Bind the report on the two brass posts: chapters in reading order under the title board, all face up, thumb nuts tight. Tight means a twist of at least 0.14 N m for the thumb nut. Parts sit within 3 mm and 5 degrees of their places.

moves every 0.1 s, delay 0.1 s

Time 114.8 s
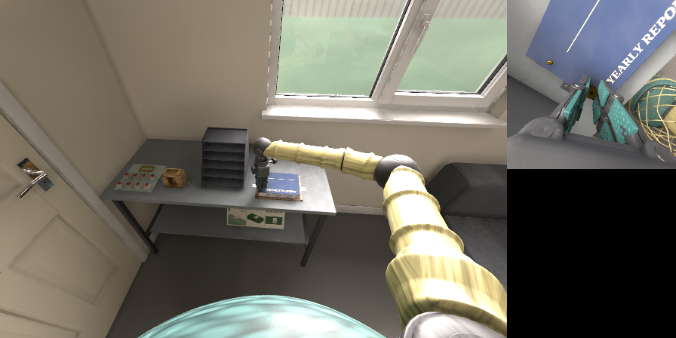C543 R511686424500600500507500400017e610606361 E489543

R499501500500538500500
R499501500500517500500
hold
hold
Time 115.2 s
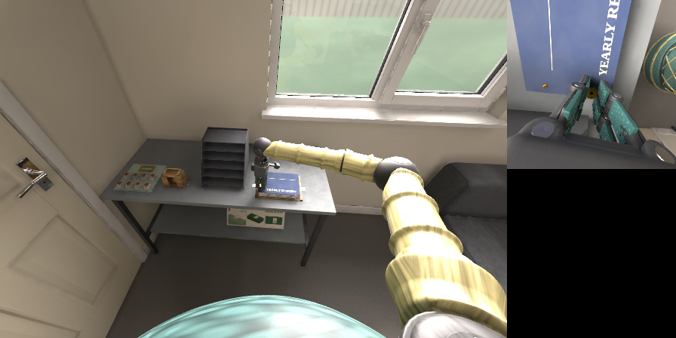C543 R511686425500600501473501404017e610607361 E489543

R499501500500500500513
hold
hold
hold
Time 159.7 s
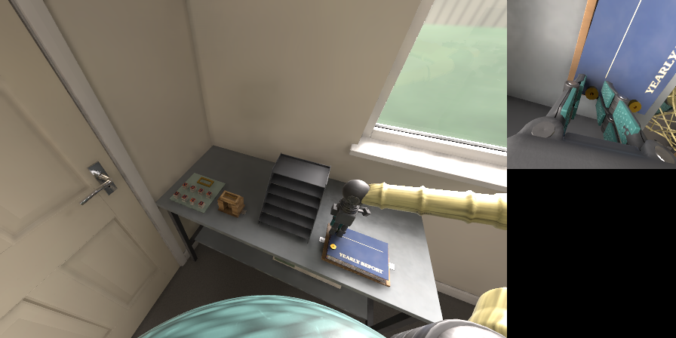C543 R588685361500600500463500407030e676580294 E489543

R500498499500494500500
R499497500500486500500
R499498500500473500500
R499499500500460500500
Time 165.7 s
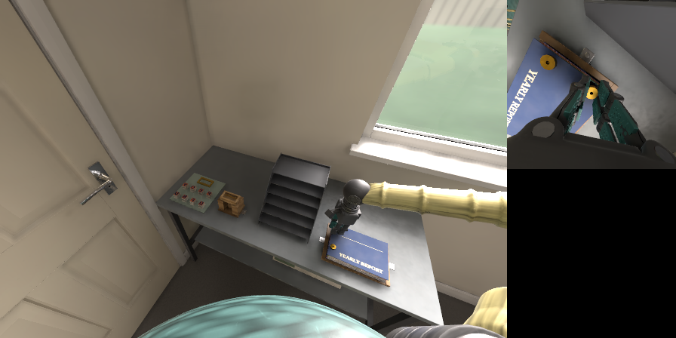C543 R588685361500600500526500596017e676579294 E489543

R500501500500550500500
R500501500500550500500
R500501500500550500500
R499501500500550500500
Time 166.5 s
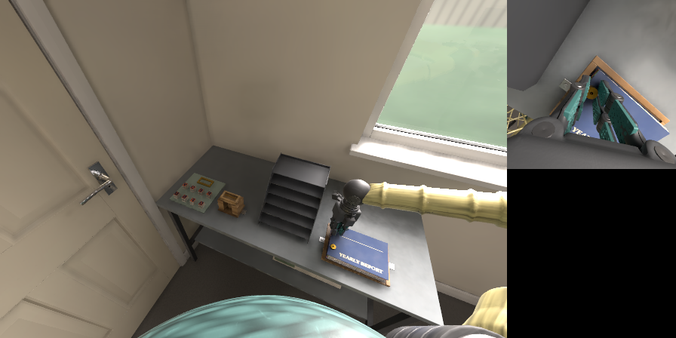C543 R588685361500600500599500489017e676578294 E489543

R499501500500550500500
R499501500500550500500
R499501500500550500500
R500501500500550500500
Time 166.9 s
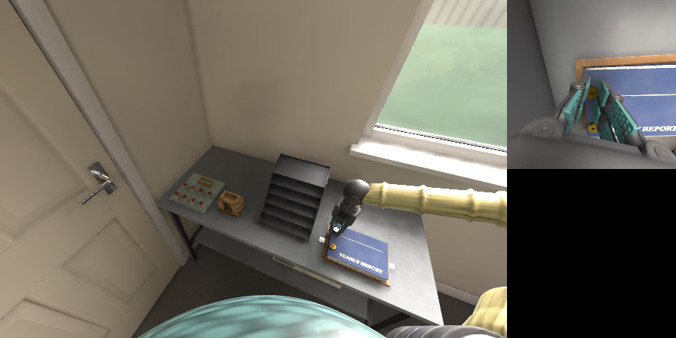C543 R588685361500600500558500419017e676578294 E489543

R500501500500550500500
R499501500500550500500
R499501500500550500500
R499501500500541500500
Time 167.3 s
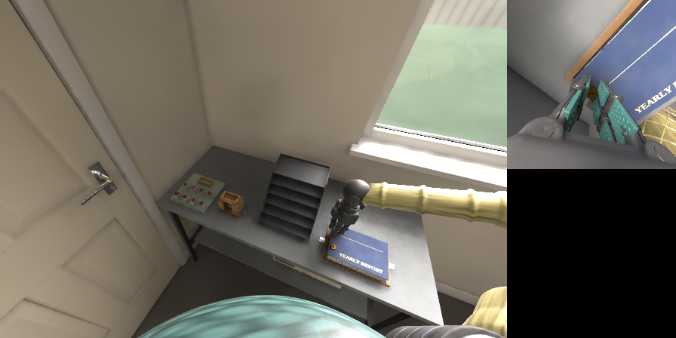C543 R588685361500600500487500401017e675578295 E489543

R499501500500522500500
hold
hold
R499501500500499500513
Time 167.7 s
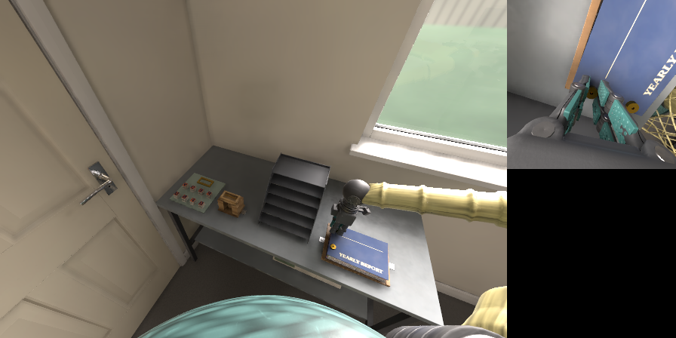C543 R588685361500600500468500405017e675578295 E489543

hold
hold
R500500500500500500500
R500499500500499500500
R499499500500493500500
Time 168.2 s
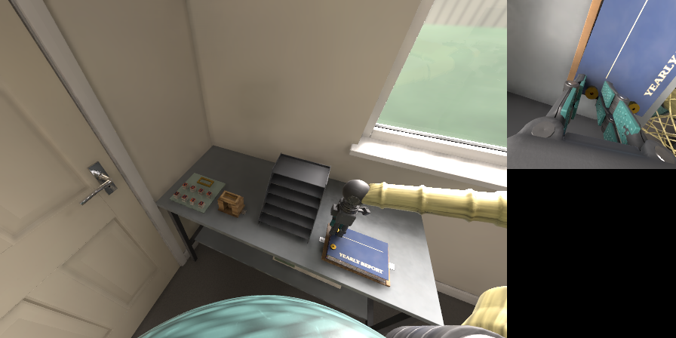C543 R588685361500600500469500405030e675578295 E489543

R499499500500484500500
R500499499500470500500
R500499499500456500500
R499499500500450500500
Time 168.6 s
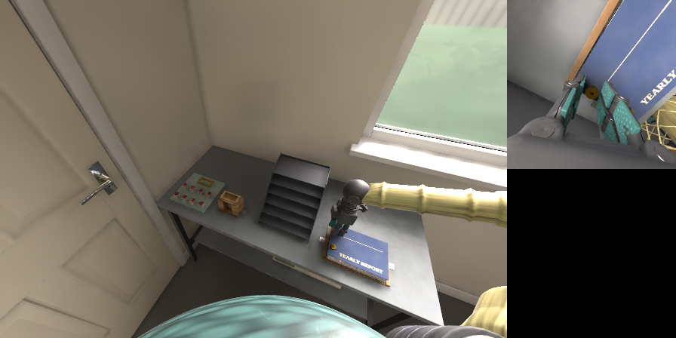C543 R588685361500600500502500400030e675578295 E489543

R499499500500449500500
R500500500500448500500
R500500500500448500500
R499499500500448500500
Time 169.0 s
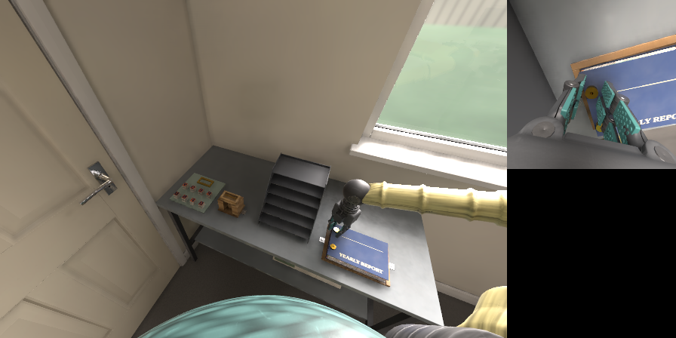C543 R588685361500600500572500430030e675577295 E489543

R499499499500448500500
R499500499500449500500
R500500500500449500500e499501499
R500500500500448500500
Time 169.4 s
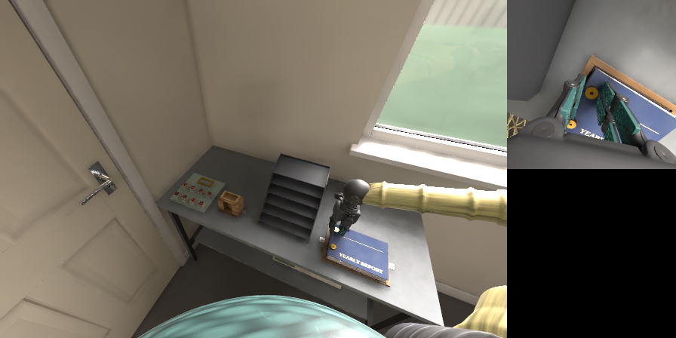C543 R588685361500600500600500500030e675577295 E489543

R500500500500448500500
R499499500500448500500
R499499499500449500500
R499499499500449500500
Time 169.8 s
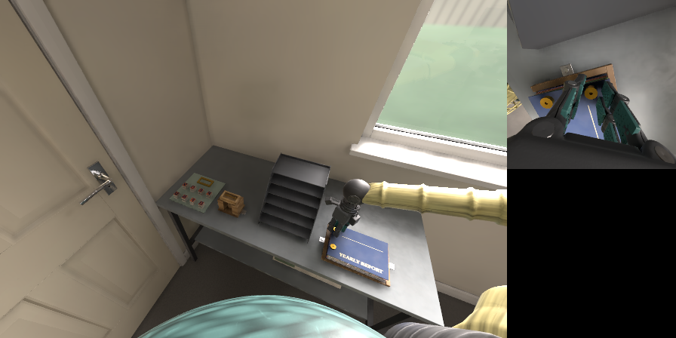C543 R588685361500600500577500564030e675577295 E489543

R500499500500448500500
R500500500500448500500e500501500
R500500500500448500500
R499499500500448500500
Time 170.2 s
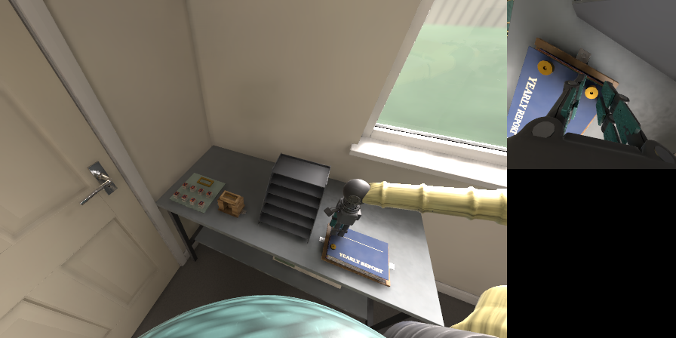C543 R588684361500600500500500600030e675576295 E489543

R499499500500449500500
R499500500500449500500
R500500500500448500500
R500499500500448500500
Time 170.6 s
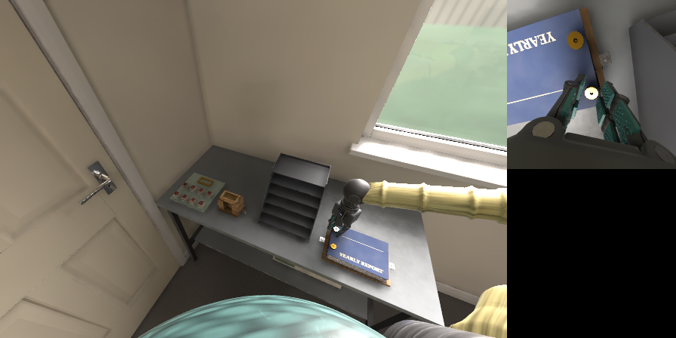C543 R588684361500600500430500571030e675575296 E489543

R500500499500449500500
R499500499500448500500
R499499500500448500500
R499499500500448500500
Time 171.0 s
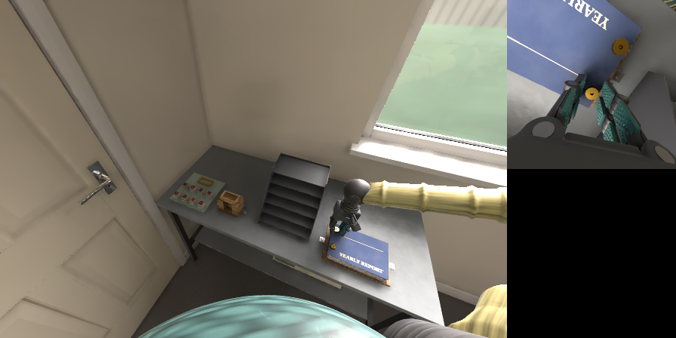C543 R588684361500600500400500501030e675574296 E489543

R500500500500451500500
R500500500501468500500e502505498
R500500500500488500500
R500500499500498500500
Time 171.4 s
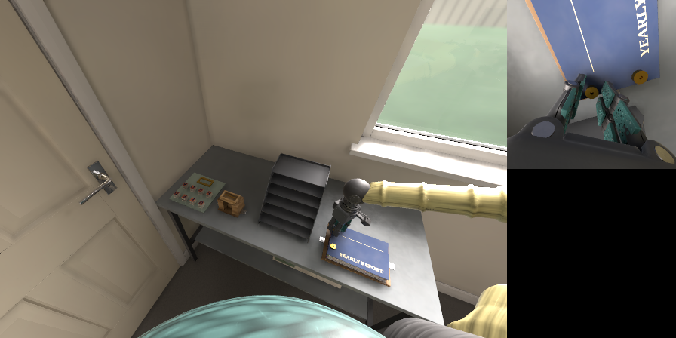C543 R588684361500600500416500446030e675575296 E489543

hold
R499499500500500500470
hold
hold
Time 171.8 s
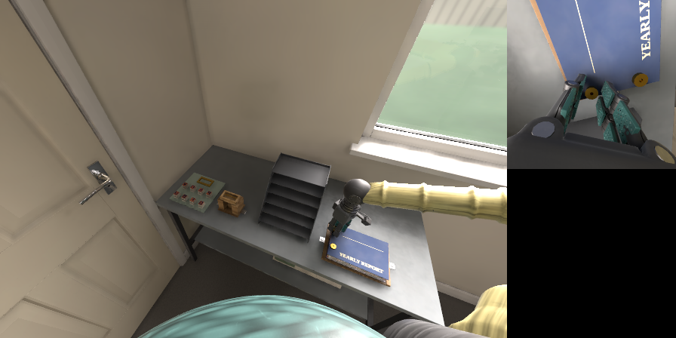C543 R588684361500600500416500446020e675575296 E489543

hold
R500500500500501499500
R500500500500508499500
R500501500500516500500
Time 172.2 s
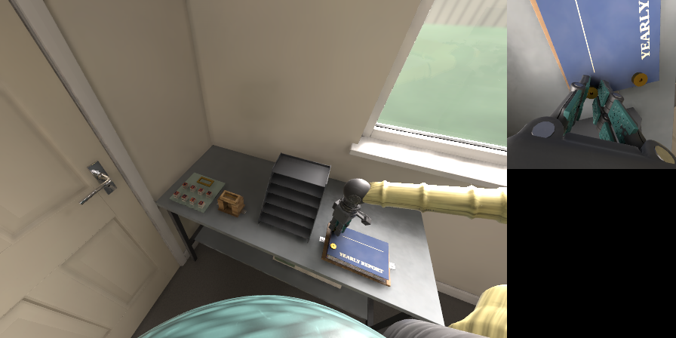C543 R588684361500600500415500447016e675575296 E489543

R500501500500530500500
R500501500500542500500
R499501500500549500500
R499501500500550500500
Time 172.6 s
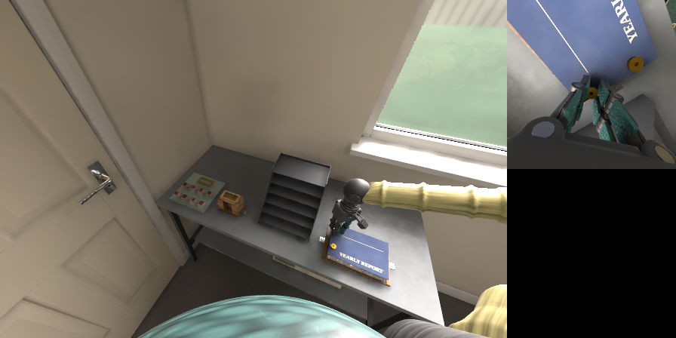C543 R588684361500600500400500494016e675575296 E489543

R499501500500550500500
R499501500500550500500
R499501500500551500500
R499501500500551500500
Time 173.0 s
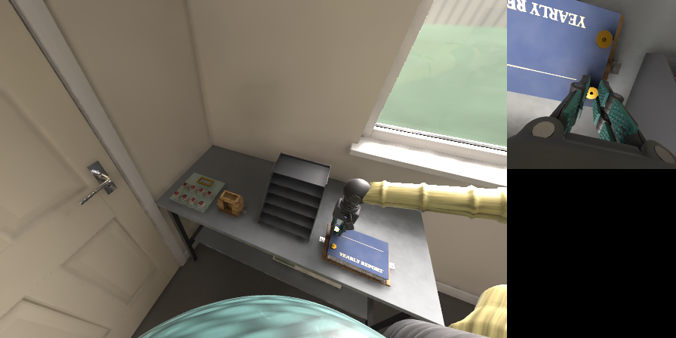C543 R588684361500600500423500564016e675575296 E489543

R499501500500550500500
R499501500500550500500
R499501500500550500500
R499501500500550500500
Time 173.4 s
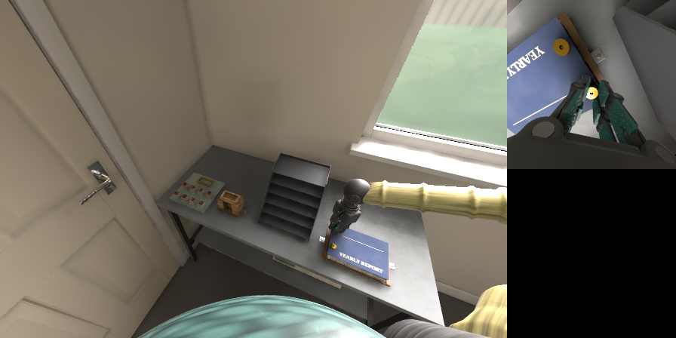C543 R588684361500600500488500599016e675575296 E489543

R499501500500551500500
R499501500500551500500
R499501500500550500500
R499501500500550500500
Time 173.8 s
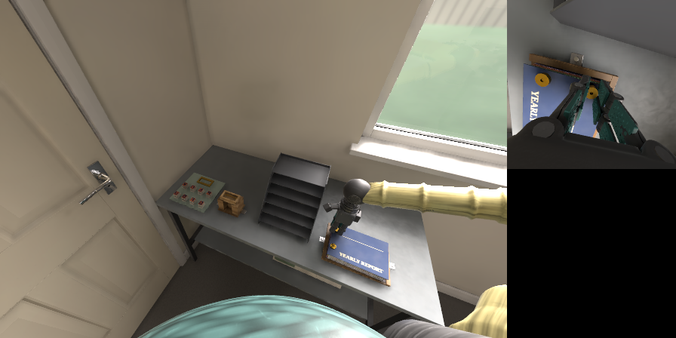C543 R588684361500600500559500581016e675575296 E489543

R499501500500551500500
R499501500500551500500
R499501500500550500500
R499501500500550500500
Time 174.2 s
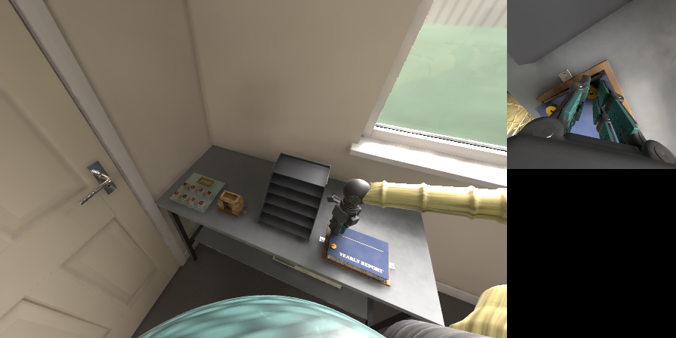C543 R588684361500600500598500518016e675575296 E489543

R499501500500551500500
R499501500500551500500
R499501500500550500500
R499501500500550500500
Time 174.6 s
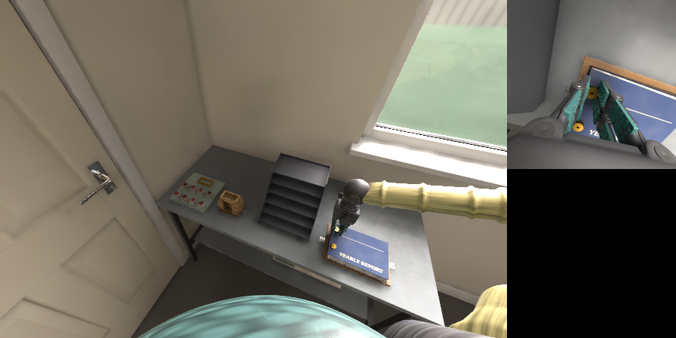C543 R588684361500600500584500446016e675575296 E489543

R499501500500550500500
R499501500500550500500
R499501500500550500500
R499501500500551500500
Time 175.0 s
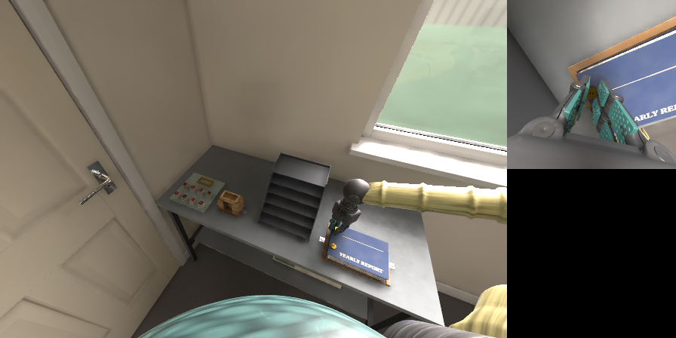C543 R588684361500600500525500403016e675576296 E489543

R499501500500551500500
R499501500500539500500
R499501500500519500500
hold
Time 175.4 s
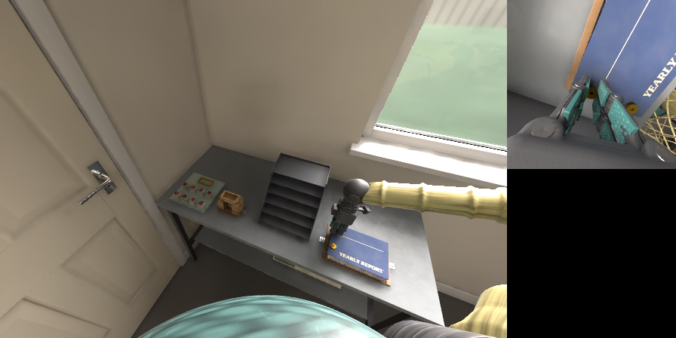C543 R588684361500600500464500407016e675576296 E489543

hold
R499501500500500500513
hold
hold
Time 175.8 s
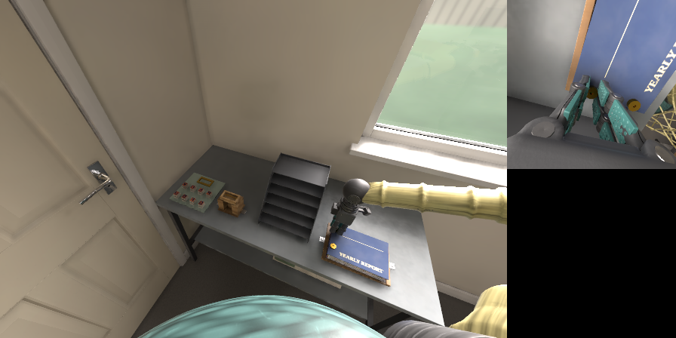C543 R588684361500600500462500407018e675576296 E489543

hold
R499500500500499500500
R499499500500492500500
R500498500500483500500
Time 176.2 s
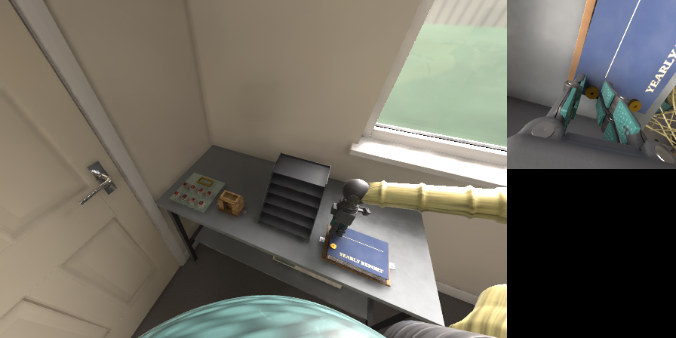C543 R588685361500600500467500406030e675575296 E489543

R500498499500468500500
R500499499500455500500
R499499500500450500500
R499500500500449500500
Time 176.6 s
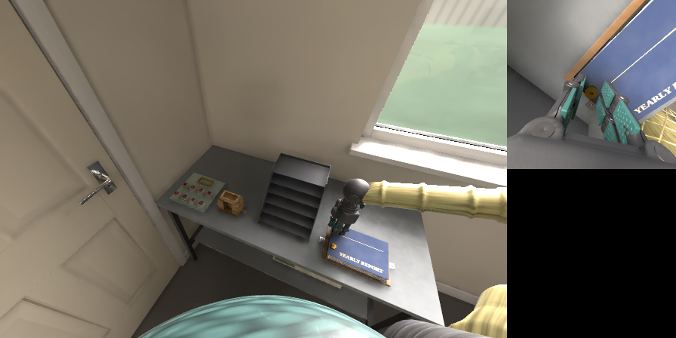C543 R588684361500600500526500403030e675575296 E489543

R499500500500448500500
R500499500500448500500
R500499500500448500500
R500500499500448500500
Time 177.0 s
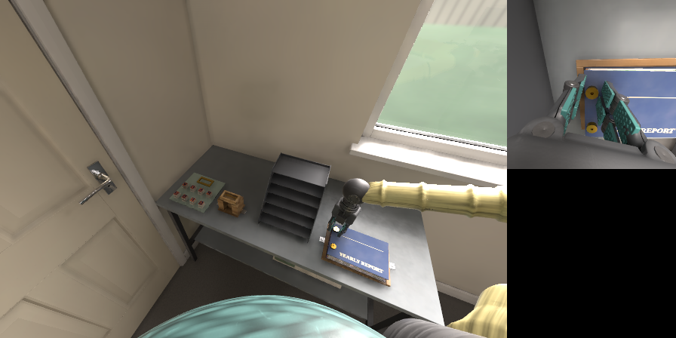C543 R588684361500600500586500450030e675574297 E489543

R499500500500448500500
R499499500500448500500e502503499
R500500499500448500500
R500500499500448500500
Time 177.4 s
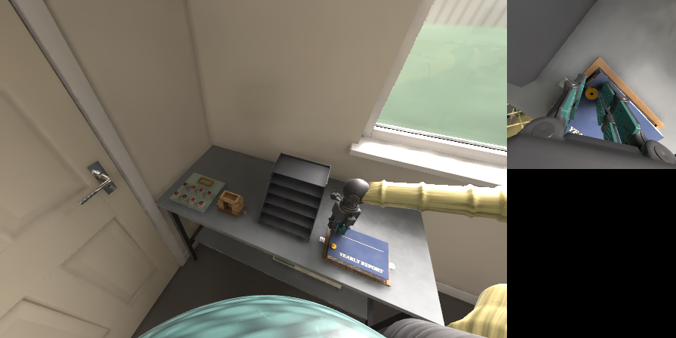C543 R588684361500600500597500526030e675575296 E489543

R499499501500448500500
R499499500500448500500
R500500499500448500500
R500499499500448500500
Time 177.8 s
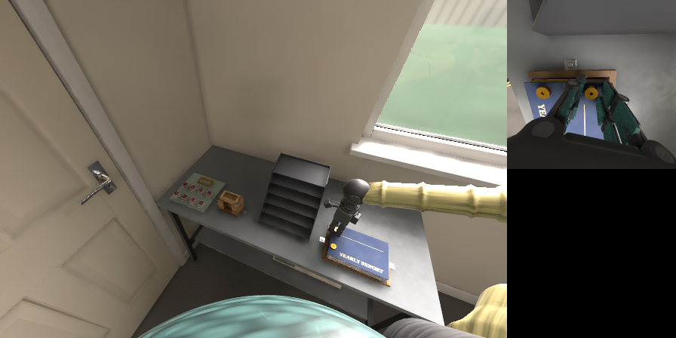C543 R588684361500600501550500587030e675574296 E489543

R500500500500448500500
R499500500499448500500
R499499500500448500500
R500499500500448500500
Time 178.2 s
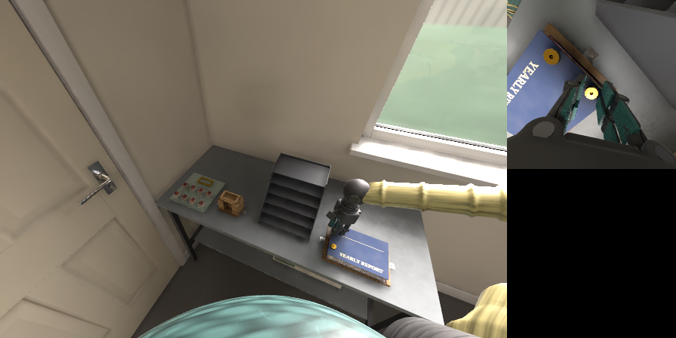C543 R588684361500600500484500599030e675573297 E489543

R500500499500448500500
R499500500500448500500
R499500500500448500500e500502500
R500499500500448500500
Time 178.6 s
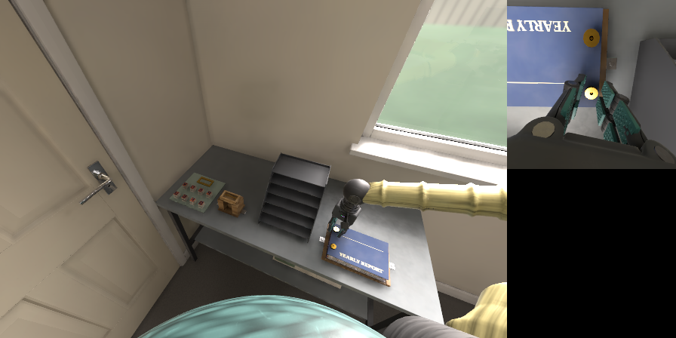C543 R588684361500600500414500550030e674572297 E489543

R500499499500448500500
R500499500500452500500
R499500500500470499500
hold
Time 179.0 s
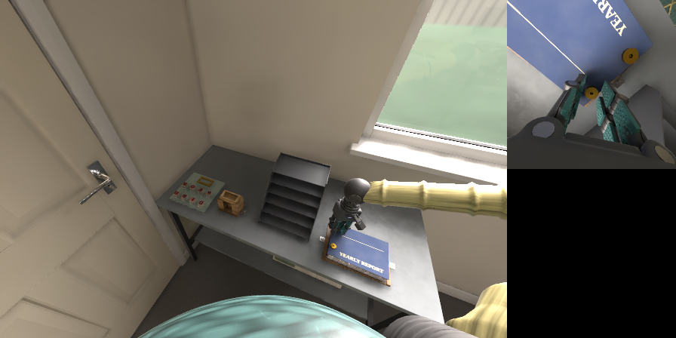C543 R588684361500600500401500488030e674571298 E489543

R500500499500498500500
R500499500
hold
hold
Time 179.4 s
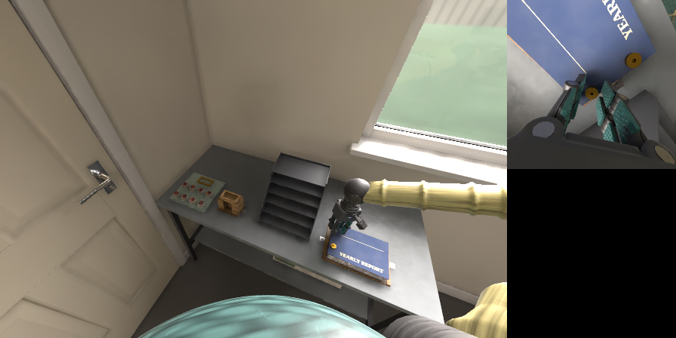C543 R588684361500600500401500486030e674572297 E489543

hold
R500500499500500500470
hold
R499500500
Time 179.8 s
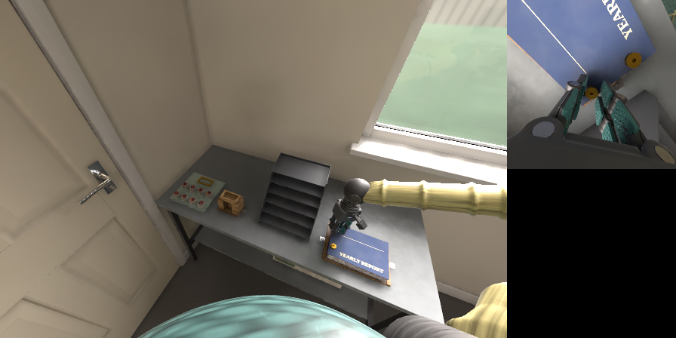C543 R588684361500600500401500486018e674572297 E489543

hold
R499500500500505500500
R499500500500512500500
R499501500500524500500
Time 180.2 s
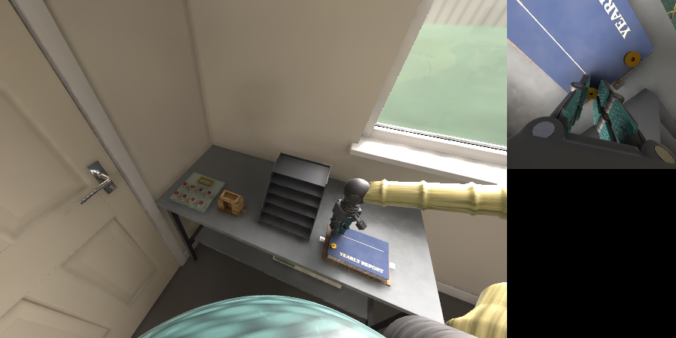C543 R588684361500600500400500494017e674572297 E489543

R499501500500539500500
R499501500500549500500
R499501500500552500500
R499501500500553499500
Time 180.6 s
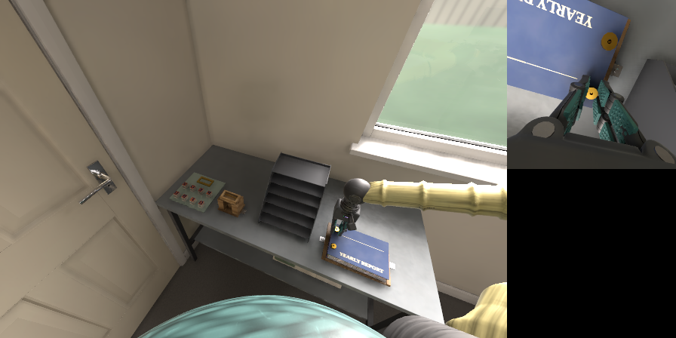C543 R588684361500600500418500557017e674572297 E489543

R499501500500553499500
R499501500500552500500
R500501500500552500500
R500501500500552500500
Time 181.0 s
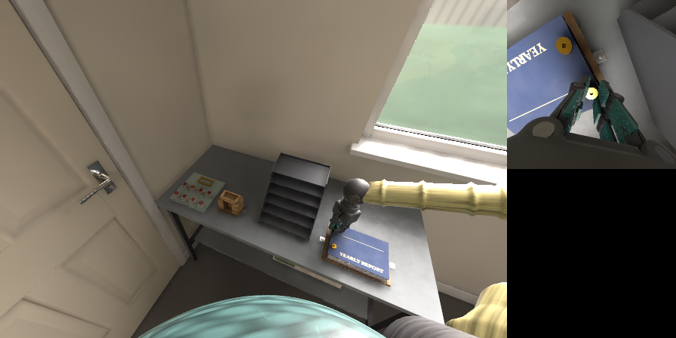C543 R588684361500600500483500598017e674572298 E489543

R499501500500553500500e502505498
R499501500500553500500
R499501499500552500500
R499501499500552500500
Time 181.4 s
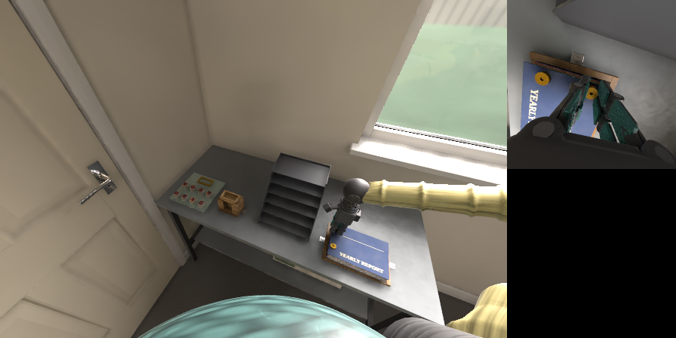C543 R588684361500600500557500582017e674574297 E489543

R499501499500553500500
R499501499500553500500
R499501499500552500500
R499501499500552500500
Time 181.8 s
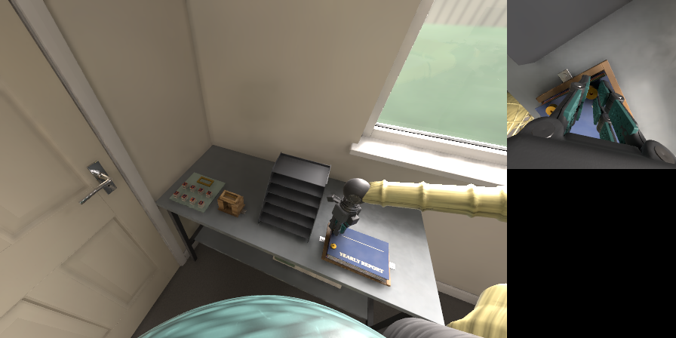C543 R588684361500600500598500518017e675574296 E489543

R499501499500553500500
R498501499500553500500
R498501500500552500500
R498501500500552500500
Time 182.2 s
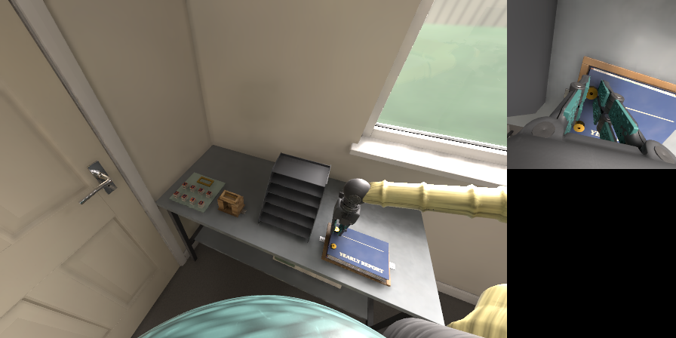C543 R588684361500600500582500443017e675574296 E489543

R498501500500553500500
R498501500500553500500
R498501500500552500500
R498501500500552500500e500503501
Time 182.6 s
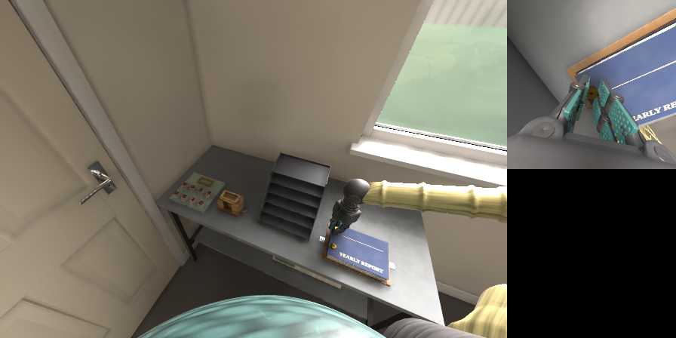C543 R588684361500600500518500402017e675574296 E489543

R498501500500553500500
R499501500500541500500
R499501501500520500500
hold
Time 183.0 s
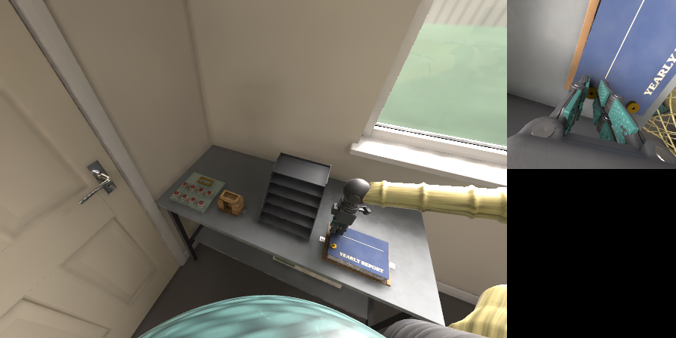C543 R588684361500600500464500407017e675575296 E489543

hold
R499501501500500500512
hold
hold
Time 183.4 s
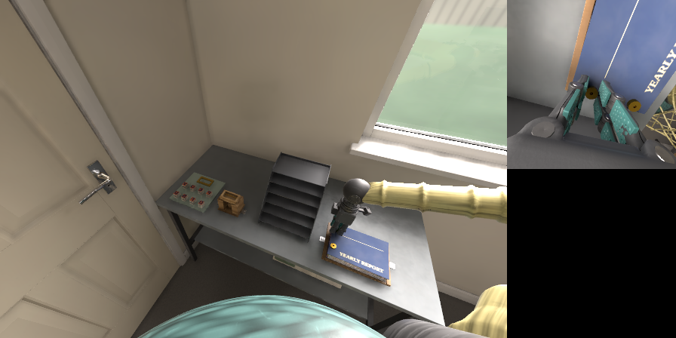C543 R588684361500600500462500407030e675575296 E489543

hold
R499499499500499500500
R499499499500492500500
R499499500500483500500
